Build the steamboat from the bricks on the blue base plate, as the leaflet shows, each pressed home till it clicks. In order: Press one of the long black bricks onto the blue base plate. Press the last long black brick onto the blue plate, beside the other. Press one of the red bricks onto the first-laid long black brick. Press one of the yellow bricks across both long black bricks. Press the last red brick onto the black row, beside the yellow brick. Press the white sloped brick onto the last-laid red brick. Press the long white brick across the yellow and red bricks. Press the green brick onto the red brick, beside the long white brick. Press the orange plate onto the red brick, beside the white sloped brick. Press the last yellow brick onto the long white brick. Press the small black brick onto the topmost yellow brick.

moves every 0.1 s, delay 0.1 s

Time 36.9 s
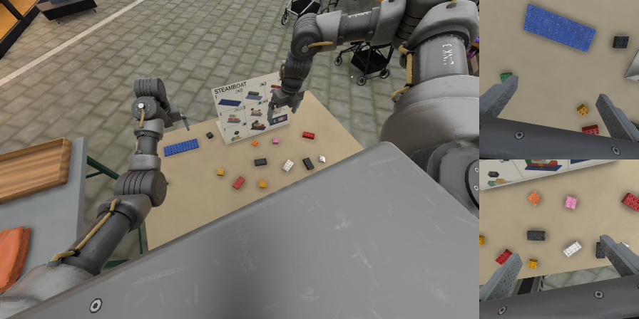C561 R544628373500600500591500541110e595534349 L429640360500600500591500542110e433606285 E475561

hold
B497500496
B488500485
B476501470
R504498496 L504497497 B465501455
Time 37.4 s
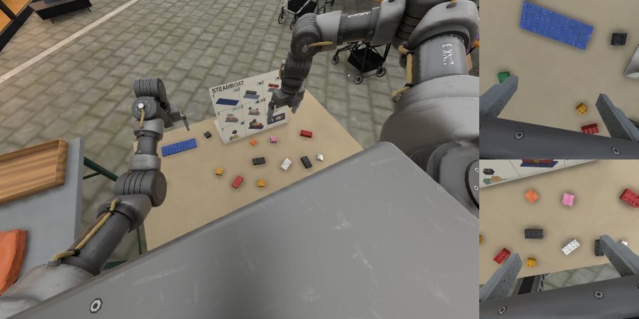C561 R545628372501600499591500541110e596534347 L429641359501600499591500542110e435606283 E475561

L506495496 B456502444
R505498495 B448503435
B443504428
L500500499 B441504427
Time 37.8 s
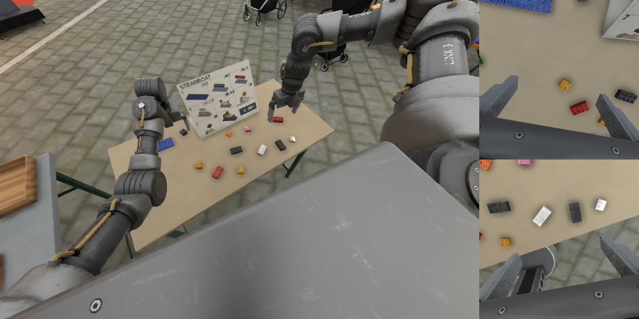C561 R545628373500600500591500541110e594534349 L429640360500600500591500541110e433606285 E475561

R499499499 B442504428
B444504431
R499499499 B450503438
L498500500 B457502447
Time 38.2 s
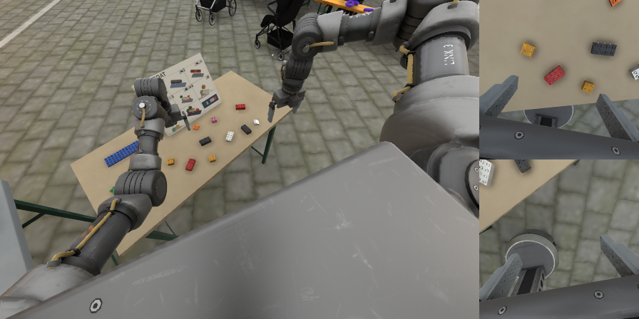C561 R545628373500600500591500541110e594534350 L429639361500600500591500541110e432606286 E475561

B466502459
L495502501 B477501471
R496501502 B489501487
R495501503 L496502502 B501501492
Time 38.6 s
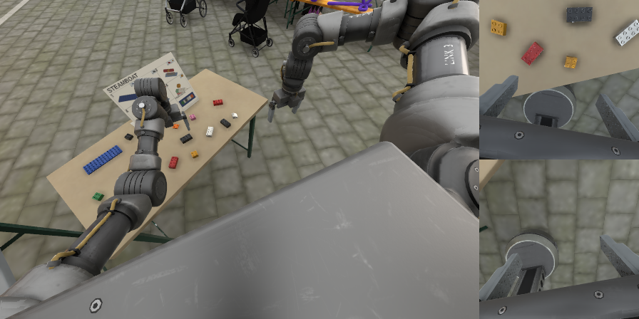C561 R544627373500600500591500541110e594534351 L429639361500600500591500541110e432606287 E475561

B511500482
R498501503 B521500465
R503501502 L502501502 B529499449
R505502501 L504500502 B535499437
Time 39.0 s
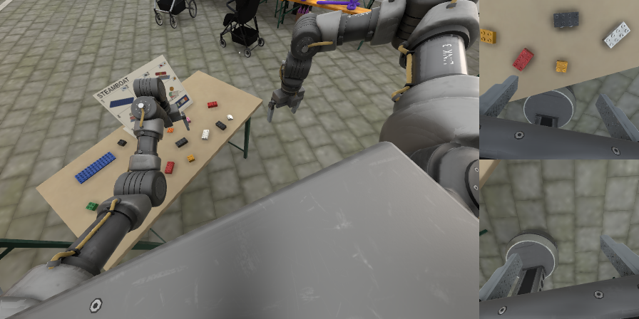C561 R545627373500600500591500542110e596534350 L429640360500600500591500542110e434606286 E475561

L504500502 B539498429
R501501500 B541497426
B542497424
B541497429
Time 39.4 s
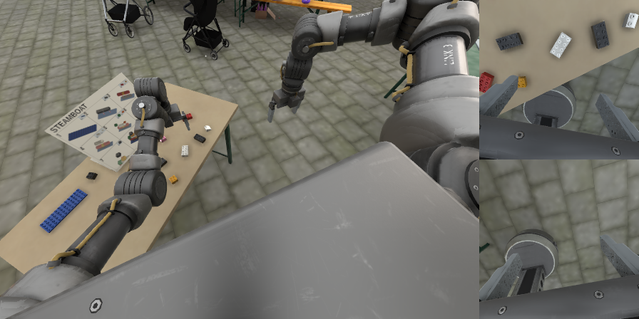C561 R545628373500600500591500541110e596534349 L429640360500600500591500541110e434605285 E475561

B538498435
B532498444
R500499499 B524499456
R499498498 L499499497 B516499470
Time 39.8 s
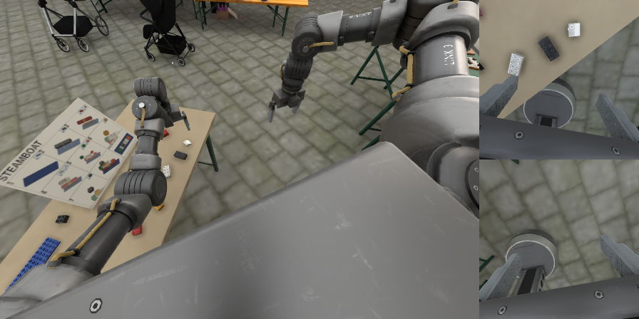C561 R545628372500600499591500541110e595534348 L429640360500600500591500541110e433605284 E475561

B507499487
R497498497 L497499496
hold
hold
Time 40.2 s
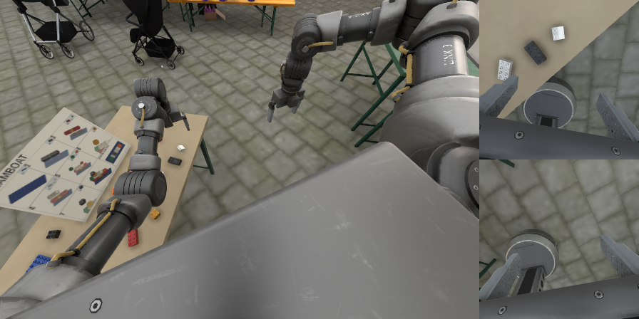C561 R544628373500600500591500541110e595534350 L429640360500600500591500541110e433606286 E475561

hold
L501500501
hold
hold
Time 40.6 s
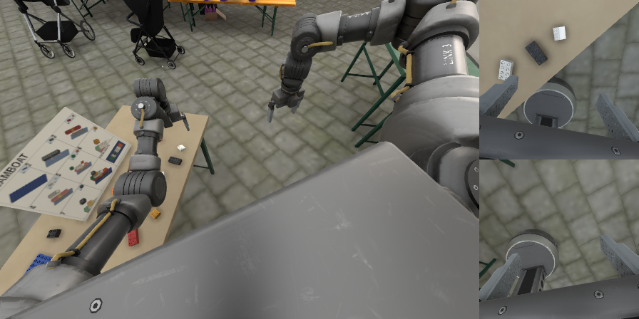C561 R544628373500600500591500541110e594534349 L429640360500600500591500541110e433606285 E475561

R500499499
hold
hold
B500500500
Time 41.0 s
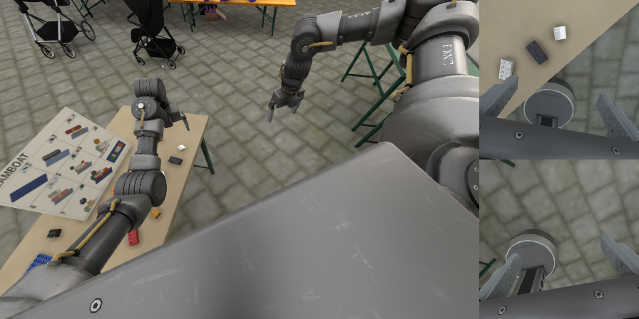C561 R544628373500600500591500541110e595534349 L429640360500600500591500541110e433606285 E475561

L500499501501501501500
L500497505502502502500
L500493511505505505500
L501489519508508508500
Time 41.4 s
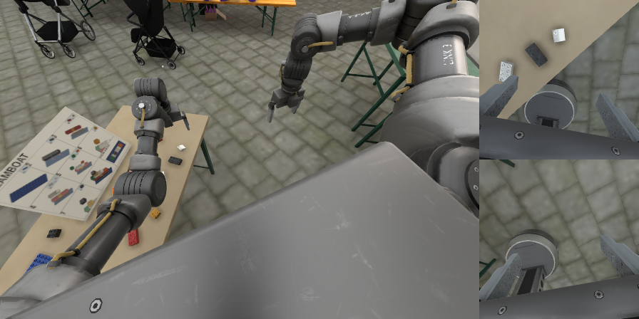C561 R544628373500600500591500541110e595534350 L429639362497600503592501539110e433605286 E475561

L503484526511512512500
L506480532514515514500
L511475536516519516500
L517471541518523518500
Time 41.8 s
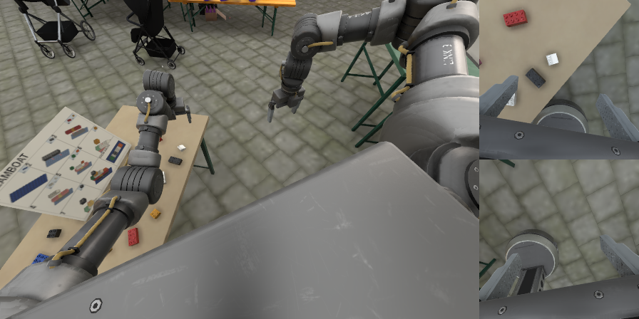C561 R544628373500600500591500541110e595534349 L431631374482596522597513522110e431602288 E475561

L525469542519527520500
L534469542519530521500
L544471539519534521500e492485508
L551476534517537522500e490482509
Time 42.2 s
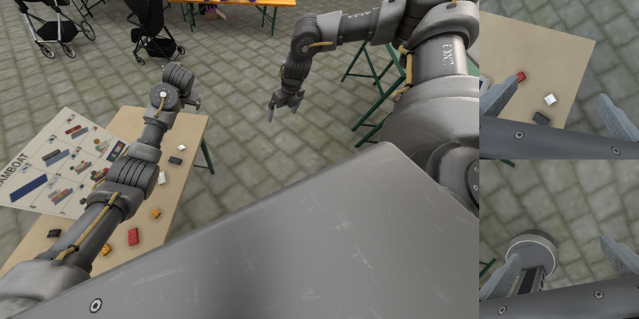C561 R544628373500600500591500541110e595534349 L443620390472580553592538491110e430597291 E475561

L550486526514539522500e485480509
L543500517509539521500e481478509
L535514508504540520500e477475509
L529523501499541519500e477471509
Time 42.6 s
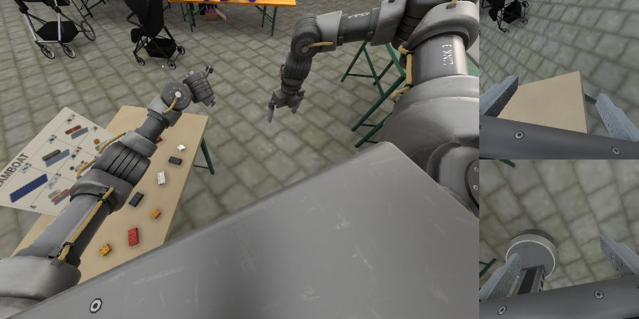C561 R544628373500600500591500541110e595534349 L461618397485564575562565457110e423588295 E475561

L522527495495541518500e479470508
L512530488491539517500e481466508
L498535480487536516500e481465507
L483537473484532515500e483464507
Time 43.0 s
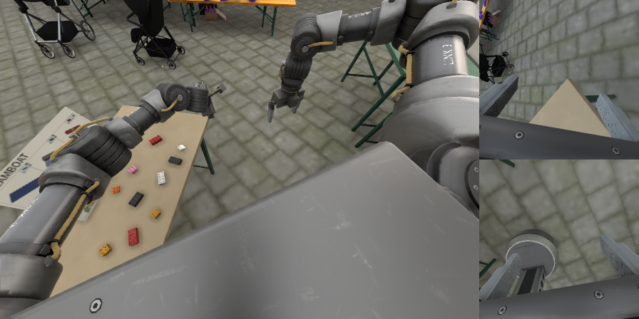C561 R544628373500600500591500541110e595534349 L466630394508570571516569430110e416575298 E475561

L466536468480527514500e481465503
L453531464478522513500e484466503
L443525461476517512500e486467501
L439517459477512510500e486469501
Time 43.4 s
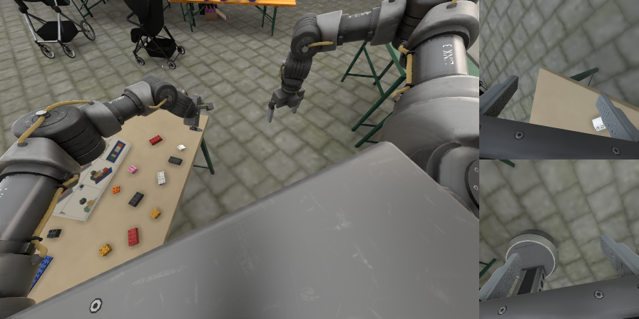C561 R544628373500600500591500541110e595534349 L451642381512588546480547414110e410563299 E475561

L436509459477508509500e488470500
L437502461478505508500e491472498
L442496464480502506500e493475499
L449492468483499505500e493478499
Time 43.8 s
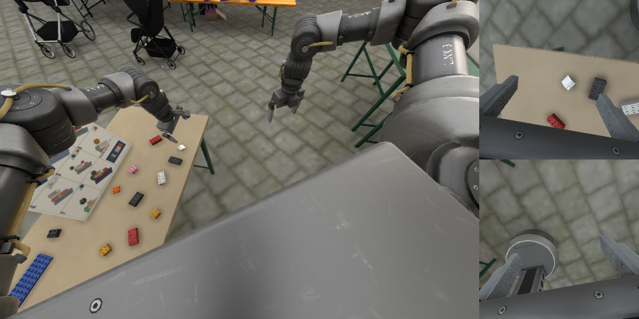C561 R544628373500600500591500541110e595534349 L427644366505598519469519407110e405552299 E475561

Re500500500 L456490471486498504500e493481498
L465490476489497503500e494484498
L473490482491498502500e497488500
L481495487494498501500e499495498
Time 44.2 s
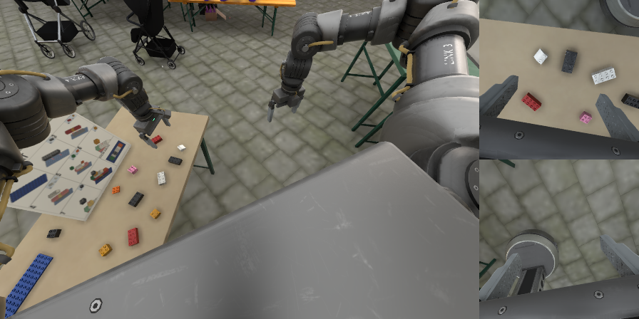C561 R544628373500600500591500541110e595534350 L412641356501600503472503404110e402546298 E475561

L490496493e500496500
Re499499500 Le499497499
hold
hold
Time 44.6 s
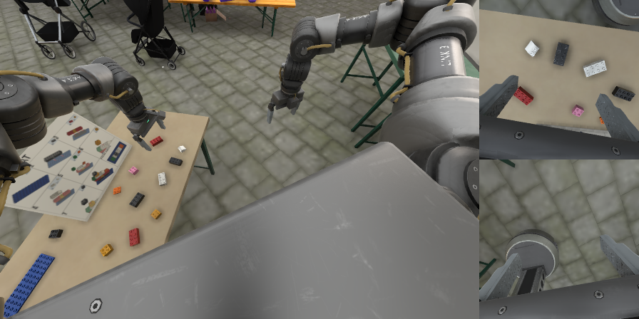C561 R545629373500600500591500541110e595535350 L410641355500600500473500404110e402545298 E475561

L500498501500500500500
hold
R500503499e500504500 L500503500e502503500
R500510500e500510500 L500509500e501509500
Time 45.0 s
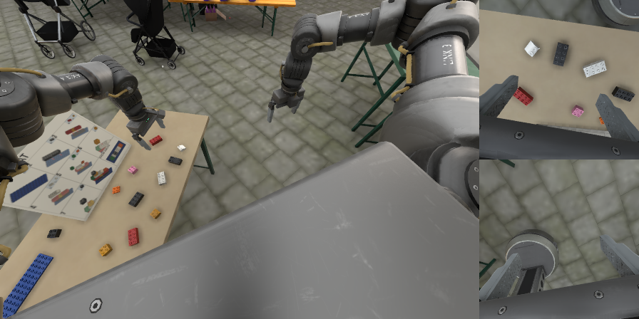C561 R544628373500600500591500541110e595534349 L410640355500600500473500404110e402545298 E475561

R500518500e500518500 L500518500e501518500
R500525500e500523500 L500525500e501524500
R500528500e500525500 L500528500e501527500
R500527500e499526500 L500527500e501527501
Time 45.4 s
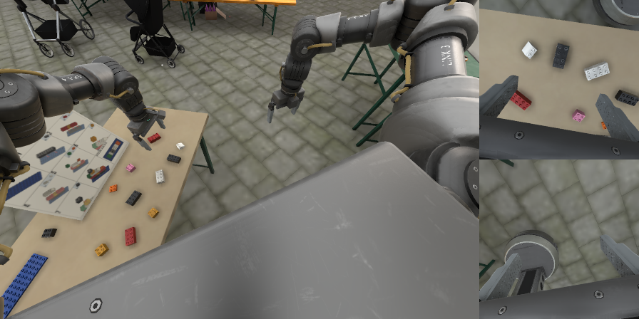C561 R545629373500600500591500541110e595535350 L410641355500600500473500404110e402546298 E475561

R500523500e500524500 L500524500e501524500
R499521500e500522500 L500522499e500522500
R500519500e501519499 L500519499e500519500
R500520500e500520499 L500520499e500521500
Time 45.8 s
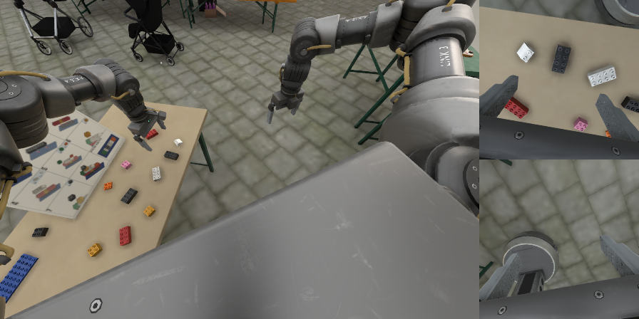C561 R544630373500600500591500541110e594536350 L410642355500600500473500404110e402546298 E475561

R500521500e501521499 L499521500e500522500
R500521500e500523500 L500521500e500522500
R500517500e501518499 L500517500e500517500
R500509499e501512499 L500509500e500511500
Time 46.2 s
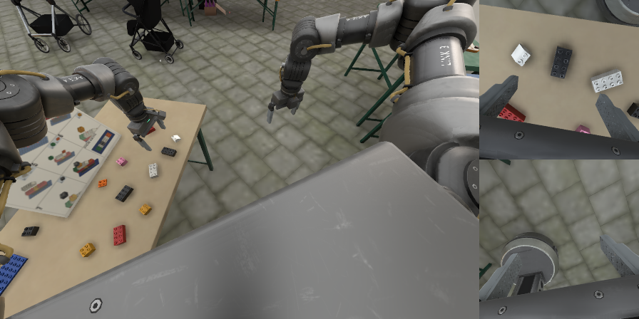C561 R545629373500600500591500541110e595535349 L410641355500600500473500404110e402546298 E475561

hold
hold
hold
hold
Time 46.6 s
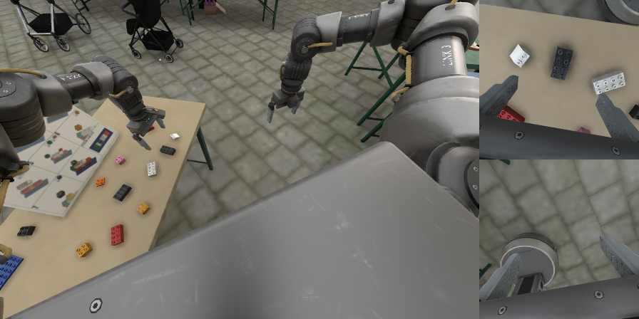C561 R544628373500600500591500541110e595535350 L410640355500600500473500404110e402545298 E475561

hold
E504499
R500500500 E520494
E547486
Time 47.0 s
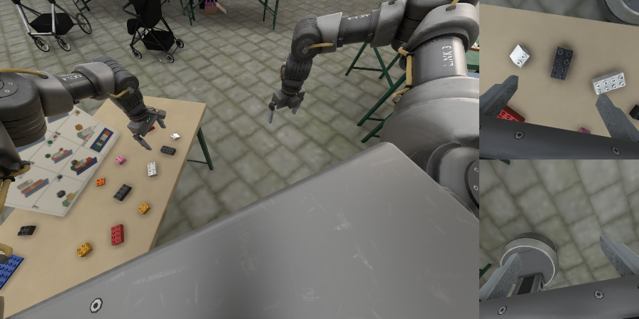C561 R547628372500600500592500540110e597535347 L412640357500600500471500404110e403545300 E476560

E580476
E611466
E636459
E652454
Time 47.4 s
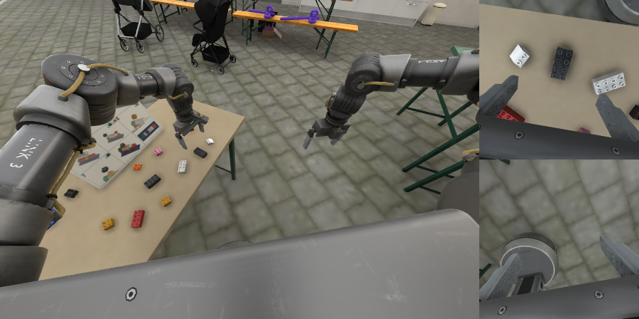C554 R599631339500600500600500500110e635537297 L468643379500600500435500424110e438548330 E500553

E658452
E655453
E643456
E621463
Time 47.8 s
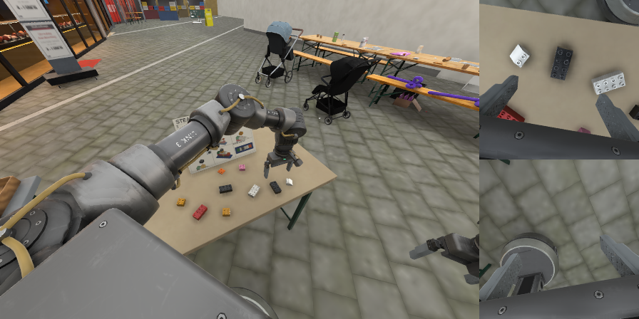C542 R644635253500600500579500439110e647542198 L566647364500600500402500479110e512552344 E537542

E592472
E557483
hold
hold
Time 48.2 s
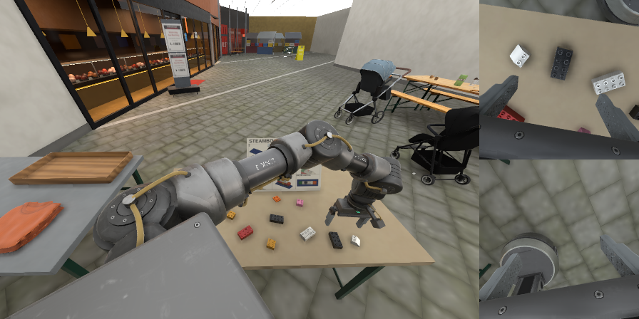C537 R645637205500600500556500417110e630544152 L605649335500600500401500511110e547554334 E556536

hold
hold
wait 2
L499506498500500500460
L499514495500501500460
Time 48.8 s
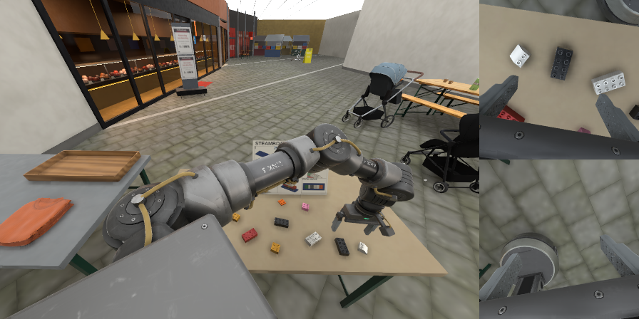C536 R645637204500600500555500416110e629544150 L606650334500600500401500512110e549554333 E556536

L498524492500501501460
L499528491501501501460
L499527492501501500469
L499521494
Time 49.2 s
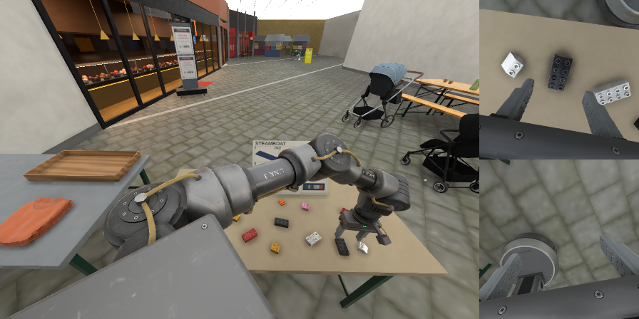C536 R645637204500600500555500416110e629544150 L606659331499600500401499514055e550561330 E556536

L499511497
L499504499
hold
hold
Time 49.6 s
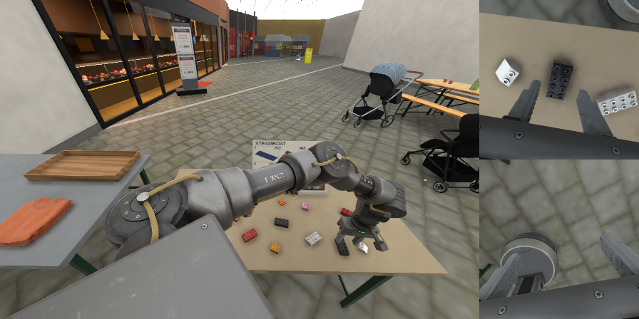C536 R645637204500600500555500416110e629544150 L605662330500600501401500514052e550564330 E556536

hold
L500505500
L501512500
L500519500499500500500
L500522500e500522495
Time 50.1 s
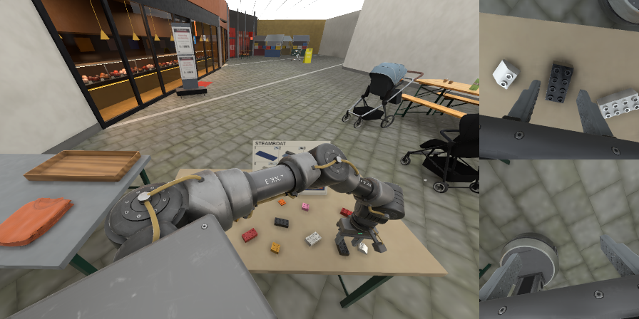C536 R645637204500600500555500416110e629544150 L606666330500600500401500514052e551567329 E556536

L500520500
L500515500
L500507501
hold
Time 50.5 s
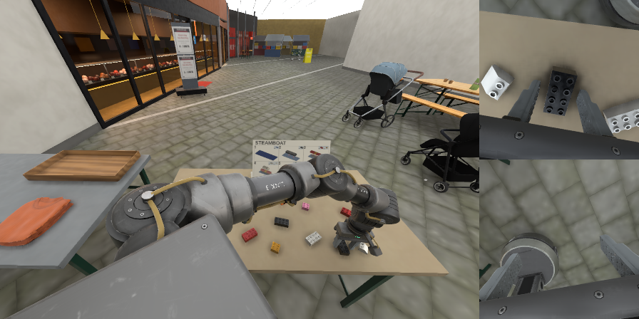C536 R645636204500600500555500416110e629543150 L605672330500600500401500514052e551572327 E556536

hold
L500500500500500500470
hold
hold
hold
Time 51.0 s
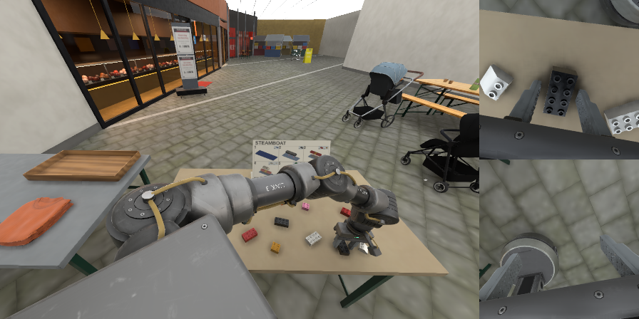C536 R645637204500600500555500416110e629543150 L606672330500600500401500514036e551572327 E556536

hold
hold
L499498500
L498489501500499500500
L494479503500496500500
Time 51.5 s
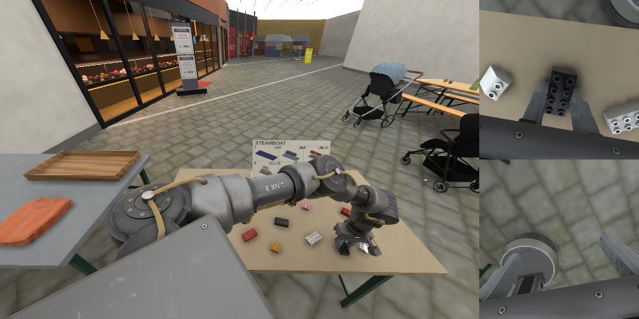C536 R645637204500600500555500416110e629543150 L605671330500600500401500514031e550571328 E556536

L480473512500492500500
L464475520500488500500
L452481528500485500500
L447489531499484500500
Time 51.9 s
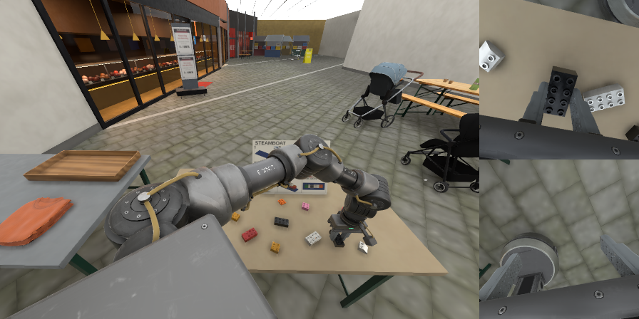C536 R645637204500600500555500416110e629543150 L594661337500600501400500499031e540563345 E556536

L444495531499484501500
L444498531500484501500e452493542
L445499531500485501500
L446500531500485500500
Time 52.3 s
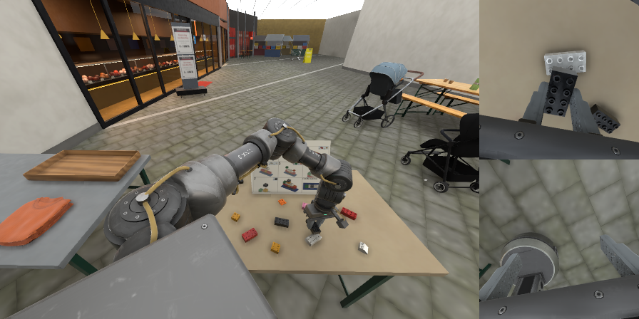C536 R645637204500600500555500416110e629543150 L573660349500600500402500478031e522560362 E556536

L445500531500484500500
L445501531500484500500
L445500532500484501500
L445500532500484501500
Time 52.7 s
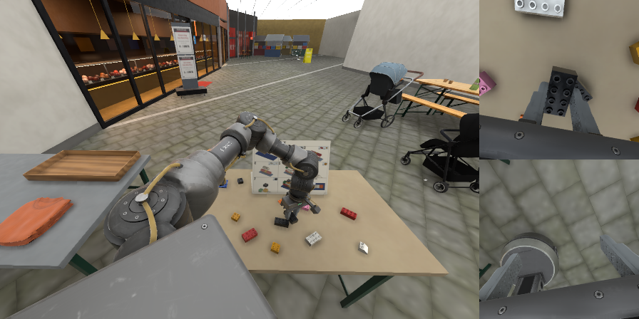C536 R645637204500600500555500416110e629543150 L552660361500600500409500458031e501560373 E556536

L446500532500484501500e447497516
Re500499501 L446500532500485500500e445496512
L447500533500485500500e446497509
L446499534500484500500e445497506
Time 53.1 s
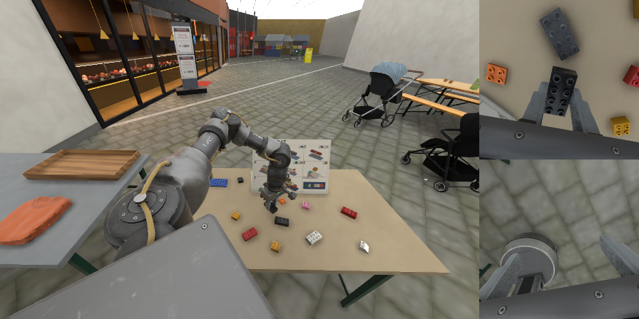C536 R645636204500600500555500416110e629543150 L531660374500600500420500440031e479559378 E556536

L446501533500484500500e447501503
L446500532500484500500e447500500
L446500532500484500500e451498498
L446500532500485501500e454500494
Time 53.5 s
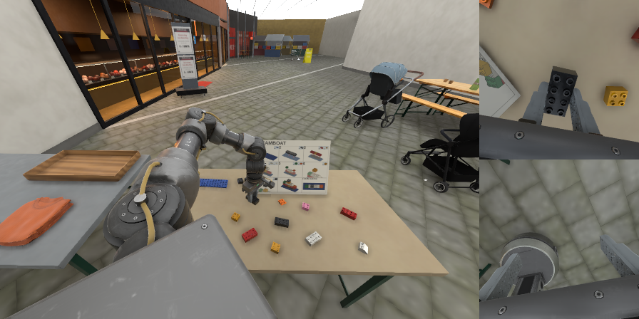C536 R645636204500600500555500416110e629543150 L510660386500600500434500425031e459559379 E556536

L446499532500485501500e456502493
L445499531500484500500e458502493
L446500530501484500500e462500492
L445500530501484500500
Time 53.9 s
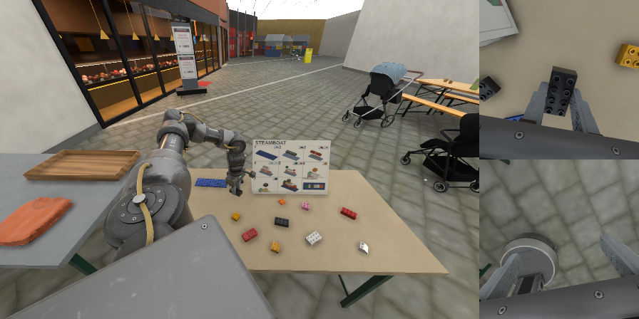C536 R645636204500600500555500416110e629543150 L490660399500600500452500412031e443559376 E556536

L445500530500485500500
L445500531500484500500
L446501531500484501500
L445502530501484501500
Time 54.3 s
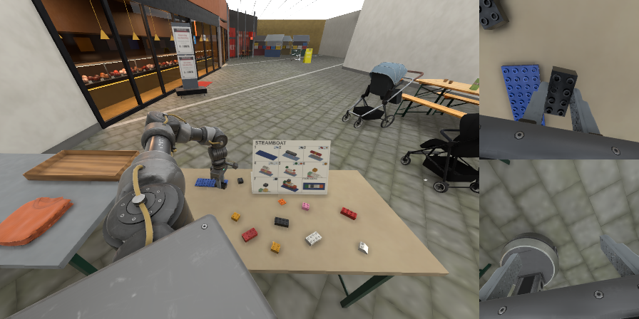C536 R645636204500600500555500416110e629543150 L468660410500600499471499404031e432560372 E556536

L446503530501485501500
L448506528501486500500
L461511522500489500500
L475515514500492500500
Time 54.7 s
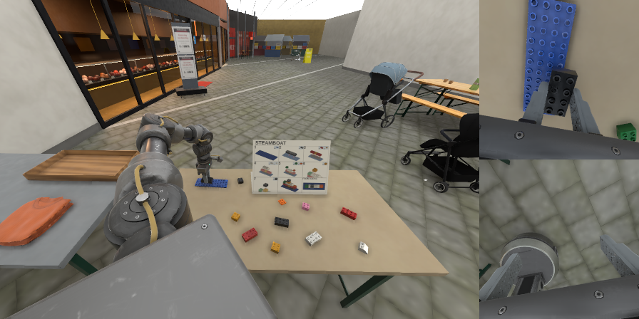C536 R645636204500600500555500416110e629543150 L449662421500600500490500401031e430562371 E556536

L490511506
L497504502
hold
hold
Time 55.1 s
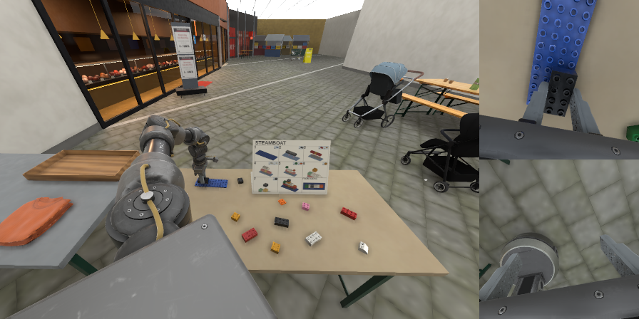C536 R645636204500600500555500416110e629543150 L446665423500600500493500400031e432563372 E556536

hold
L503501503
L506501506
L508500508
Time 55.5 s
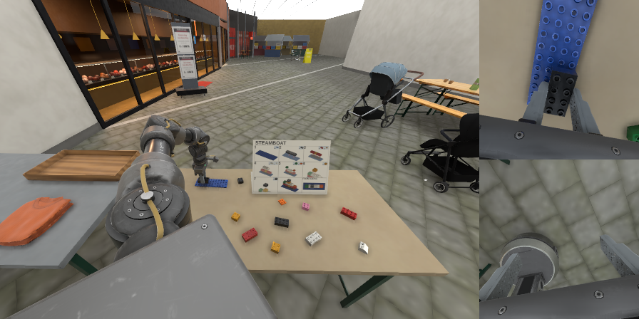C536 R645636204500600500555500416110e629543150 L447666424500600500493500400031e434563373 E556536

L508500508500501500500
L506500505
L502500502
hold
